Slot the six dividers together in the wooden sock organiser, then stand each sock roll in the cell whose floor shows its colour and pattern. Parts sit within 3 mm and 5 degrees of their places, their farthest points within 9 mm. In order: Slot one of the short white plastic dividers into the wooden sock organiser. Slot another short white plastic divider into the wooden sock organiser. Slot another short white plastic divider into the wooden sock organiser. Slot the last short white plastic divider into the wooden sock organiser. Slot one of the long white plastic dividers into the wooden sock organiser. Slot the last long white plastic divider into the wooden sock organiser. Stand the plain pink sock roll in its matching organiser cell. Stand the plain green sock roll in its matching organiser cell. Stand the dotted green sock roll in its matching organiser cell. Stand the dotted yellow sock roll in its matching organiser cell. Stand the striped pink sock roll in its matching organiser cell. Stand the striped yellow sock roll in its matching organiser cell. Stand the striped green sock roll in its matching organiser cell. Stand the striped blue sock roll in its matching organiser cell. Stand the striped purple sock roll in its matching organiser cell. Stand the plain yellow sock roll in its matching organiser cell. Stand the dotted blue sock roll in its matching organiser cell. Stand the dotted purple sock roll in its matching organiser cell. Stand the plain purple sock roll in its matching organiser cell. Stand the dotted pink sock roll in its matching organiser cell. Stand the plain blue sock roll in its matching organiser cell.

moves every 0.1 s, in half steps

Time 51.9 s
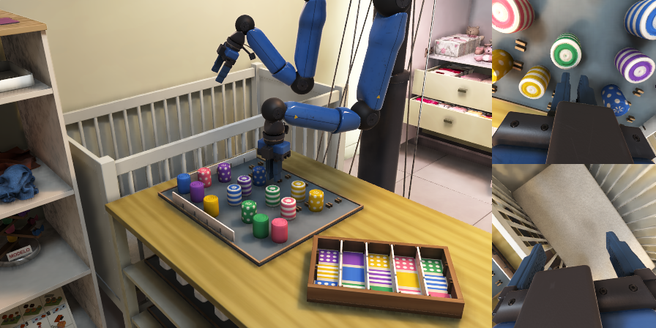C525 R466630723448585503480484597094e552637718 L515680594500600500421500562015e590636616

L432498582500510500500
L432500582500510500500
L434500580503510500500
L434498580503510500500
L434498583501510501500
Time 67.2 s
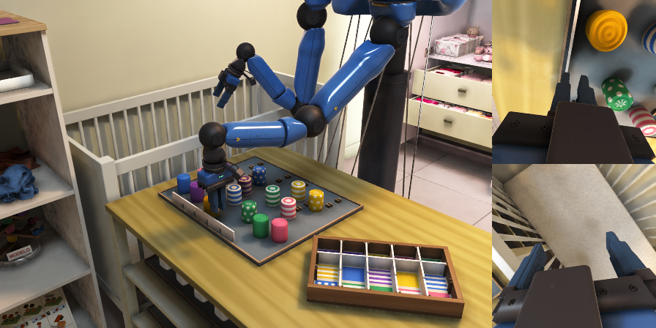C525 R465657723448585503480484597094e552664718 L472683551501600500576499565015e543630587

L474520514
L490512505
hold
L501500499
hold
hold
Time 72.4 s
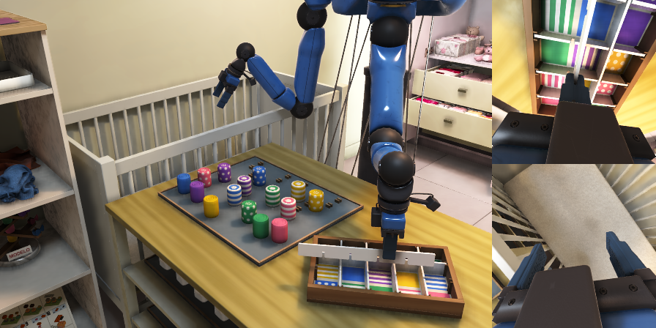C525 R465656723448585503480484597094e552664718 L581678481503600500521500598003e594638558

L555510477500498500500
L530512487
L512508495
hold
hold
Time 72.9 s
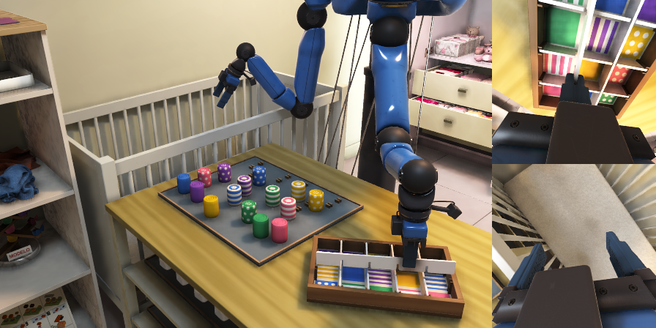C525 R465657723448585503480484597094e552664718 L589680477503600500520500598003e598636556

hold
L499504501
L497512500
L497516500
L500516500
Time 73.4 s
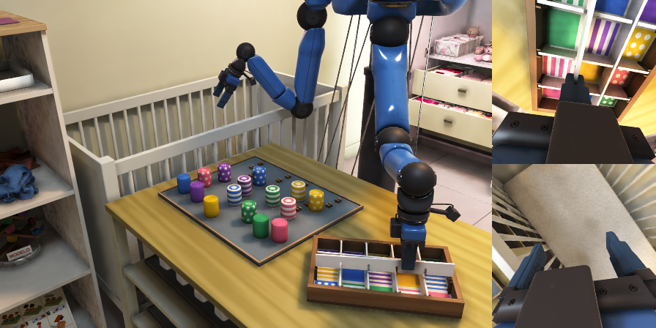C525 R465656723448585503480484597094e552664718 L589682478503600500520500598003e597636556

L497512500
L496508502
L496510502
L499516501500500503500
L500526500
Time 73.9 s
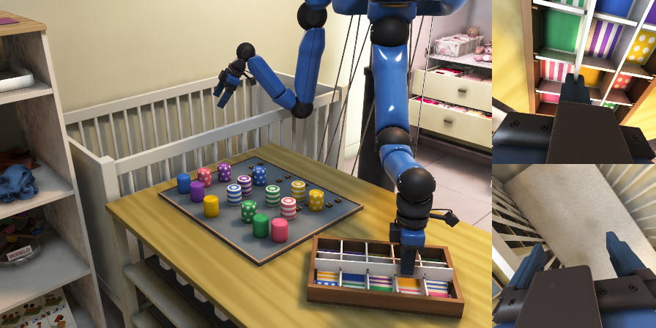C525 R466656723448585503480484597094e552664718 L589686478502600500520500598003e598637556

L500536500500500503500
L500536500
L500528500
L499514501
hold
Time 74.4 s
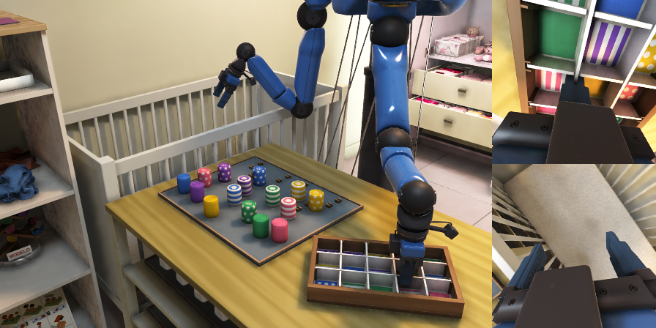C525 R466656723448585503480484597094e552664718 L589693478500600500520500598003e598638557

R500500500 L500502500500500500500
hold
L500500500
hold
hold
hold
L500500500500500500512
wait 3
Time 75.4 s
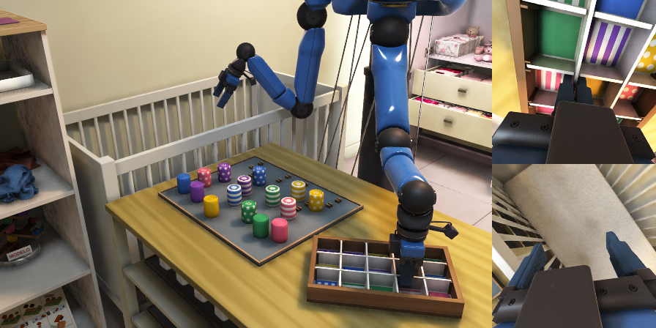C525 R466657723448585503480484597094e552664718 L589693478500600500520500598015e598638557

hold
L500492500
L500480500
L500462500
L500446500
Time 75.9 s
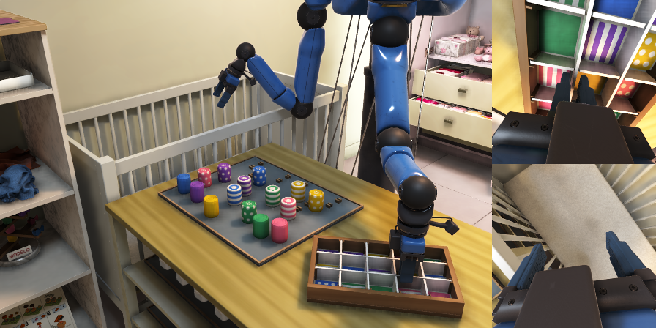C525 R466656723448585503480484597094e552664718 L589689478500600500520500598015e598637557

L500450500
L499466501
L500484503
hold
hold
L500500500
